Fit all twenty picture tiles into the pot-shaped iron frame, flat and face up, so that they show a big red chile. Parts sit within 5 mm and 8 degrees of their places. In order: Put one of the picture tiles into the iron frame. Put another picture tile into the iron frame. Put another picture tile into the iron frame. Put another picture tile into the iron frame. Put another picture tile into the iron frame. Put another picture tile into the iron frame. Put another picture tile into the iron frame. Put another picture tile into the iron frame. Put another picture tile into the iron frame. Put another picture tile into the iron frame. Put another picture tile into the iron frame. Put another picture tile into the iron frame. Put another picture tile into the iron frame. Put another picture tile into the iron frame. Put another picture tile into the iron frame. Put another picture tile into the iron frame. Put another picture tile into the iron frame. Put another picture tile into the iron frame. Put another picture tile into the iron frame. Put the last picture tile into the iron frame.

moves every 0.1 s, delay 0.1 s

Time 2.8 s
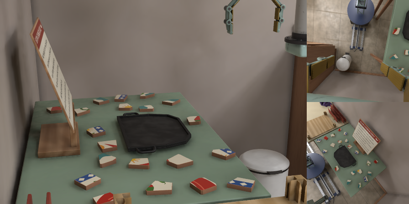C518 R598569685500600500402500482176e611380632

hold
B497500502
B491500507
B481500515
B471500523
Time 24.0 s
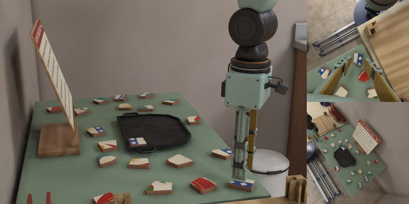C518 R556621500499600501458501409056e581422481

hold
hold
hold
R500502500
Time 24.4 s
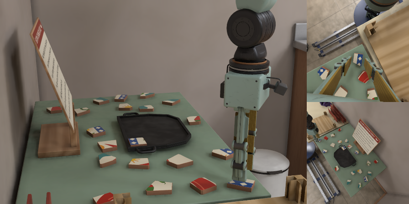C518 R556621500500600501458501409056e580422481

R500505500
R500510500
R500513500
R500512500
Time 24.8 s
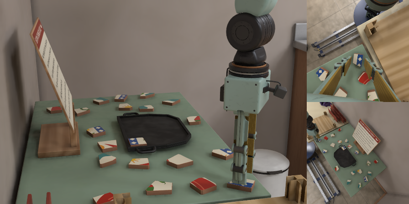C518 R556624500500600500458500409056e578424482

R500510500
R500506500500500500500
R500503500
R500501500
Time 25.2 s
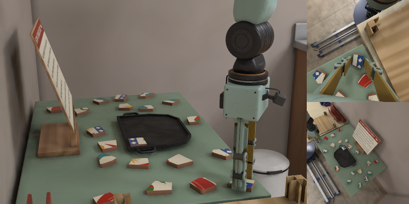C518 R556628500500600500458500409056e574427485

R500500500500500500482
hold
hold
hold
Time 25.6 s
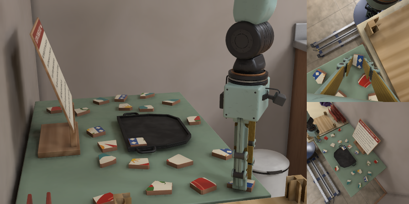C518 R556628500500600500458500409042e574427485

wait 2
R500495500500500500495
R500487500
R498477502500501500500
R494472506500503500500
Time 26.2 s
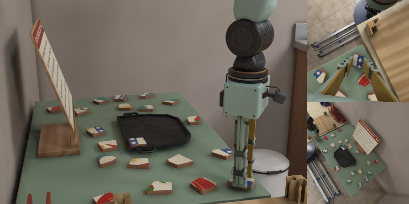C518 R556625500500600500458500409041e576426484

R483477518499507500500
R471486531499511499500
R460496543499515499500
R455500548500517500500
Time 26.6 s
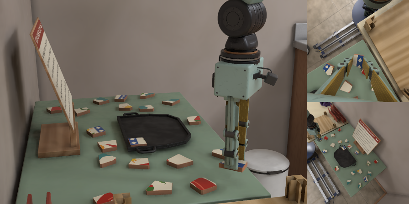C518 R549616506500600500450500413041e582421481

R453501550502518501500
R452501550502518502500
R453500550503518502500
R453501551503518502500
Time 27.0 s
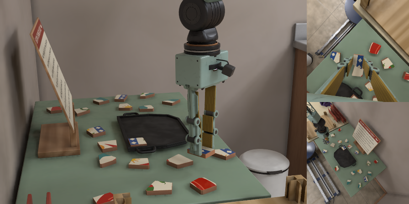C518 R528616529502600498428500431041e573432492

R453501550502518502500
R453501551502518502500
R453502551502518502500
R453502550503518502500
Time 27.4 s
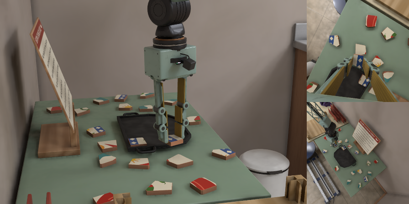C518 R509616549502600498412501452041e565443502

R455504547503518502500
R458505544503516502500
R466507536503513502500
R476509526502509502500
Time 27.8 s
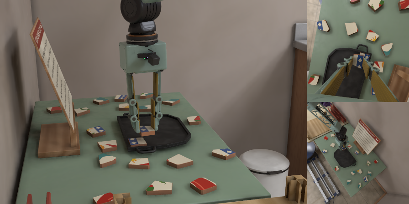C518 R491617568502600498403501474041e556457511

R487508515502505502500
R494506507502502502500
R498503502
R500502500
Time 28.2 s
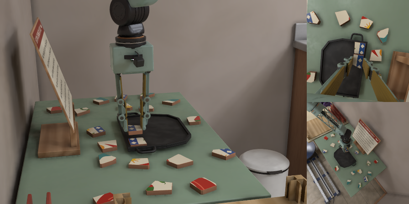C518 R486619573501600499402501481041e554461513

hold
hold
hold
R500502500
R500503500
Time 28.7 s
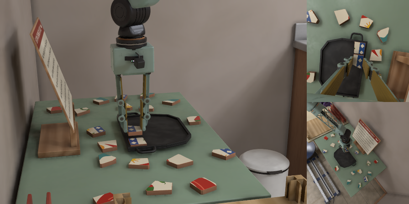C518 R486620573500600500402500481041e554461513

R500506500
R500507500
R500508500
R500506500
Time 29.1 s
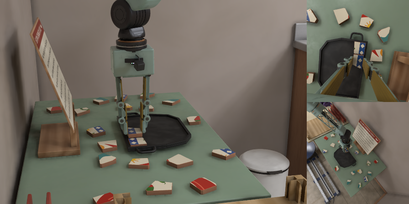C518 R486622573500600500402500480041e554462514

R499504500
R499503499
R499503499
R499502500
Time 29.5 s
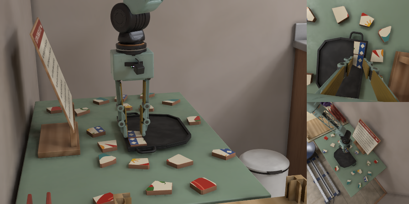C518 R486624573500600500402500481041e553463514

hold
R500501500
hold
R500501500500501500500
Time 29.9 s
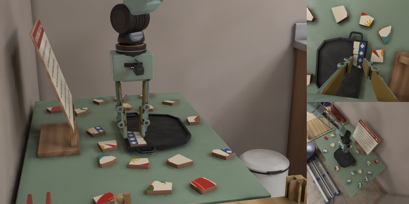C518 R485625573500600500402500480041e553463514

hold
hold
R500501500500500500510
R500501500500500500506
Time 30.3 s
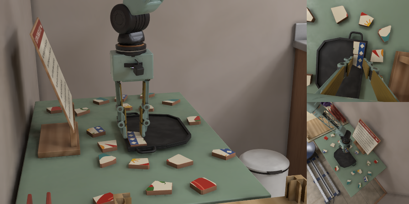C518 R485625573500600500402500481043e553463514

hold
hold
hold
hold
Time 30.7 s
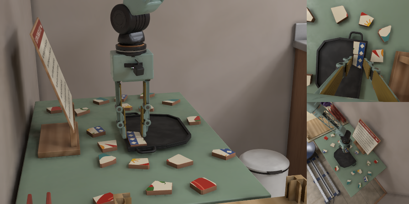C518 R485625573500600500402500481048e553463514

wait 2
R500495500
R500489500500499500516
R503483499
R508484497500498500500
R523489490500495500500
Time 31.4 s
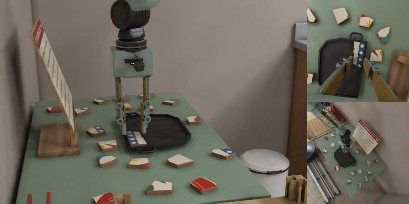C518 R486620573500600500402500480057e555459512

R539495482500492500500
R553498477500489500500
R560500474499487499500
R563499473499487499500
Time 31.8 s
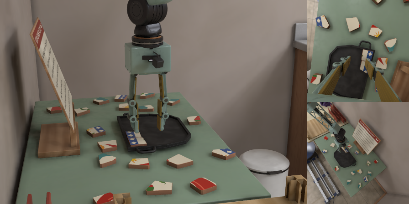C518 R500618567499600501405499470064e562450509

R562499473499487498500
R563499472498486498500
R562501472498486498500
R561502474498487498500
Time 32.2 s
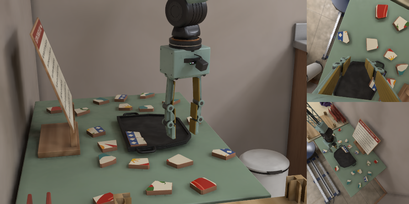C518 R529618554498600501413499450064e579435505

R555503476499489497500
R544505480499491497500
R532506485499493497500
R518506492498496497500
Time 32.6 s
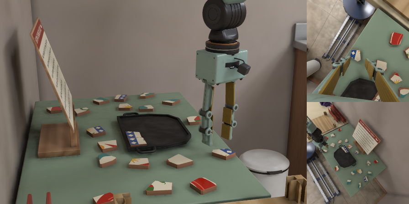C518 R549619545498600501422499438064e587430503

R508504497
hold
R500501500
hold
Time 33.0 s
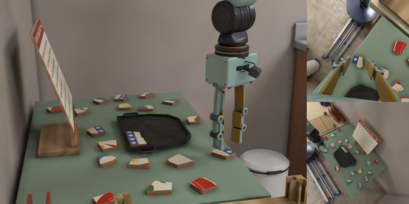C518 R553621544500600500423500436064e587430504

hold
hold
R500502500500499500500
R500505500
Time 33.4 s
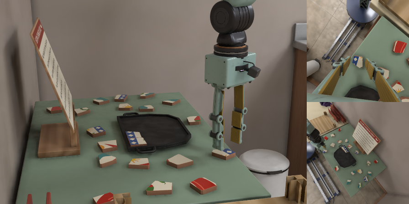C518 R553621544500600500423500436064e586431504

R500510501
R500514501
R500514500
R500511500
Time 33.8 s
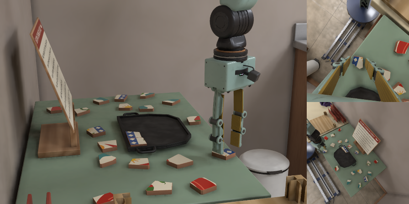C518 R553624544500600500424500435063e585433507

R500506500
hold
R500501500
R500500500500500500483
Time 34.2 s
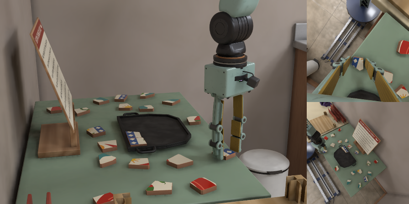C518 R553628544500600500424500435064e583435508

hold
hold
hold
hold
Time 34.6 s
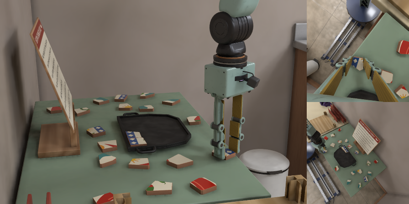C518 R553628544500600500424500435050e583435508

hold
R500494500500500500495
R500487500
R498477501500498500500
R494472504500493500500
R483476510500480500500
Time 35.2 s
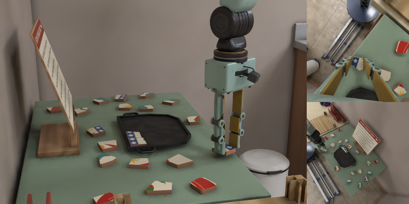C518 R552621545500600500425500433050e587430504

R471486518500467500500
R463496523499459500500
R461499525500457500500
R461501525501456501500
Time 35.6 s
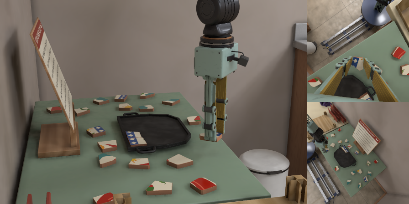C518 R541616552501600499465499406050e582434505

R461501525501456502500
R461501525501456502500
R461500525501456502500
R461500524501456502500
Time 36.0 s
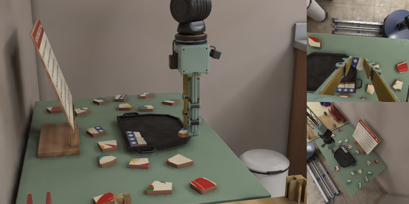C518 R526616561501600499519499402050e576439508

R461501524501456502500
R461501524501456502500
R461501525501456502500
R461500525501455502500
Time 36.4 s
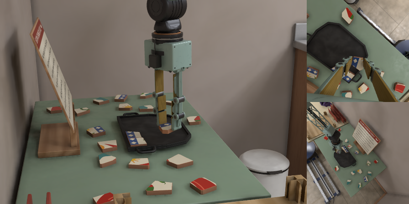C518 R511616570502600499574498433050e568448512

R461502525501456502500
R461503524501457502500
R462504524501458502500
R468506520501464502500
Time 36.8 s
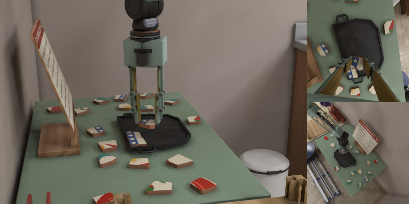C518 R493616582502600499600498498050e558462518

R476508515501472502500
R485508509501483502500
R493506505501492502500
R498503502
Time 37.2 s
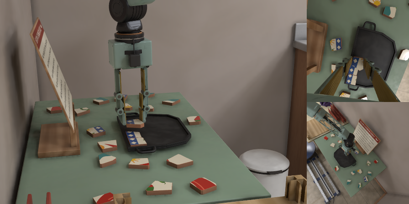C518 R484619587501600499595499533050e553469521

R500502500501499501500
hold
hold
hold
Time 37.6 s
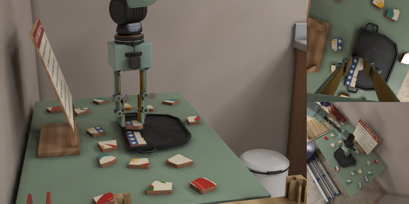C518 R483620588500600500594500534050e554468521

hold
R500501500
R500503500
R500506500
R501507500
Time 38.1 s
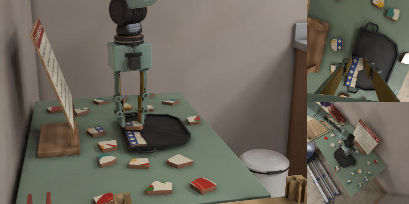C518 R483621587500600500594500534050e553469521

R501507500
R500506500
R499505500
R498504499
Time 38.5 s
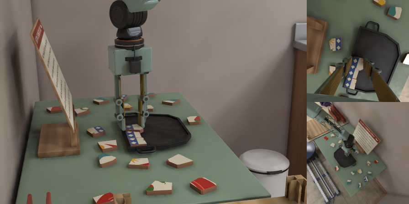C518 R483623587500600500594500534050e553470521

R498503499
hold
R500501500
hold
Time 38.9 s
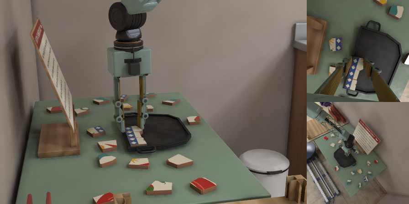C518 R483625587500600500594500534050e552471522

hold
R500501500500500500510
R500501500500500500506
hold
hold
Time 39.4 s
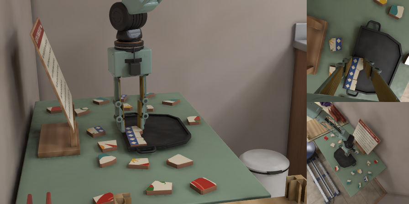C518 R483625587500600500594500534053e552471522

hold
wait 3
R500495500
R500489501
R502483502500501500500
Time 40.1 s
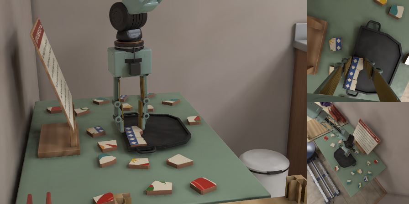C518 R483624587500600500594500534056e553470521

R505484507500503500500
R517489519500509500500
R528495532500516500500
R539499543499522500500
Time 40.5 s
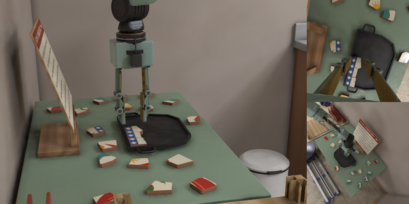C518 R486618591500600501596500529056e556467522

R543500549499524500500
R545500551500525500500
R544501549501525500500
R539501544501522499500
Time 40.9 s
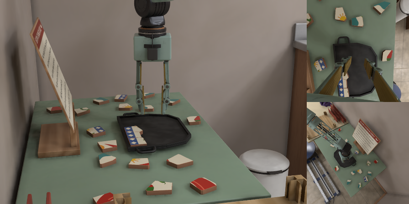C518 R503618610500600499600500496056e566470533

R533500537501518499500
R522500526501512499500
R513500515501507499500
R505501506502503499500
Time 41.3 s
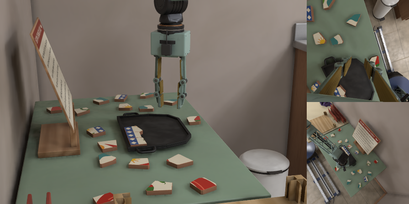C518 R517618626499600499595500468056e575474543

hold
hold
R499500500
hold
